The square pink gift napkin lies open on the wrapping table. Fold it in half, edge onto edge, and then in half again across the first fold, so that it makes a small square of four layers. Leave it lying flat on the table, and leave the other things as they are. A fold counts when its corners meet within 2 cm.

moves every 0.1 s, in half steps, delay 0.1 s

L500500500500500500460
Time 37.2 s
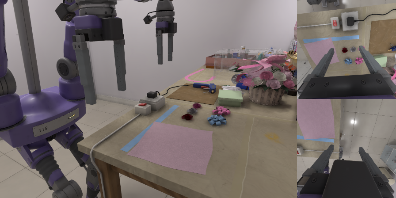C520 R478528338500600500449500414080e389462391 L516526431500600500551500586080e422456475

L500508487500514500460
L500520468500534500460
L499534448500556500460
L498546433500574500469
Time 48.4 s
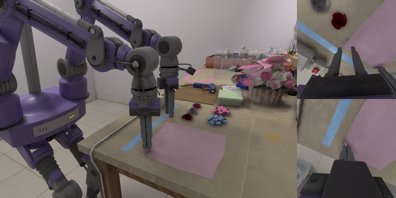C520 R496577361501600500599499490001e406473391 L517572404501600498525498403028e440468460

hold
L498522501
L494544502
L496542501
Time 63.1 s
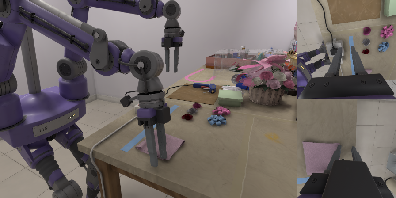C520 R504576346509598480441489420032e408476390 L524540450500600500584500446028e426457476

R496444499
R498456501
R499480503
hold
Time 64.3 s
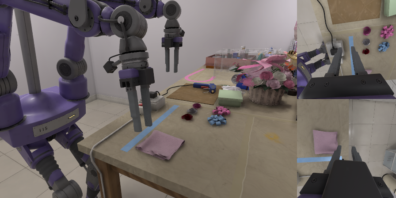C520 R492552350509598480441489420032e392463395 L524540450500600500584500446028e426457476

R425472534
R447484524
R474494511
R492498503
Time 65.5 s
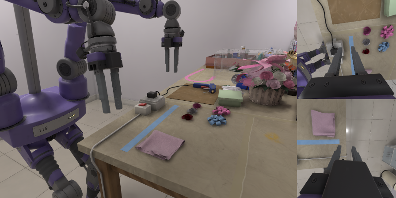C520 R475545358509598480441489420032e375455402 L524540450500600500584500446028e426457476

hold
hold
hold
hold
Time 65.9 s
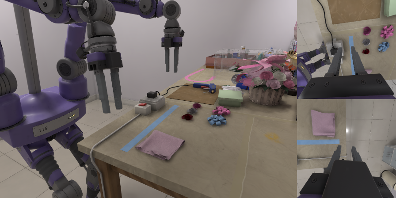C520 R475545358509598480441489420032e375455402 L524540450500600500584500446028e426457476

done
